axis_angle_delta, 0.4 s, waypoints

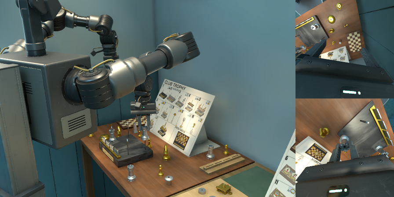R 449 -124 144, 0 0 -100, -62 78 0, 26. L 590 200 312, 0 0 -100, 84 54 0, 110. Base. Camera -524 -929 674, 75 60 -30, 61 -79 -4

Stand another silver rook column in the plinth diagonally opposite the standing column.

right position: -0.1 0.0 -4.9; gripper: 0.1
left position: 0.0 0.0 0.0
base: 0.0 0.0 0.0
